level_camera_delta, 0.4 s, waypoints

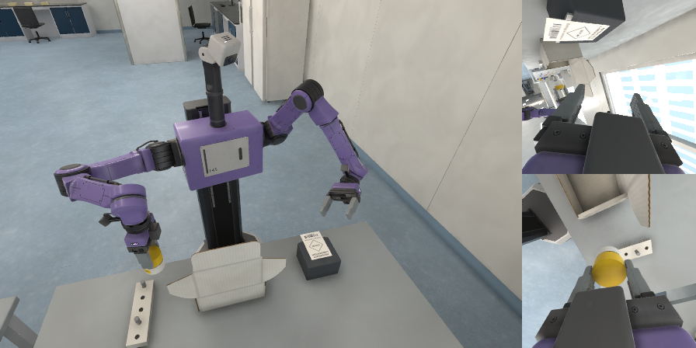R -319 651 484, 0 100 0, 7 0 -100, 57. L 252 660 659, -50 24 -83, 72 -42 -55, 85. Base. Camera 867, 0 60 80, 100 0 0

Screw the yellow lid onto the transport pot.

R543473518500396500493 L414488474512490567500 B500500500
